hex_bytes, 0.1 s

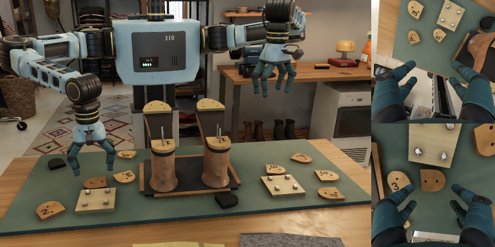R -256 439 783, 0 100 0, -95 0 -31, 70, tips 19 -43 131, 19 43 131, -19 43 131, -19 -43 131. L 252 258 912, 0 100 0, -87 0 -49, 66, tips 19 41 131, 19 -41 131, -19 -41 131, -19 41 131. Base. Camera 1383, 0 37 93, 100 0 0

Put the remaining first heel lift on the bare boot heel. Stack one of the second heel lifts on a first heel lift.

7FF80484480080080064A8008108008007F28008007F280080080D801800800800800800800691800800800800800800800800800800800800800800800
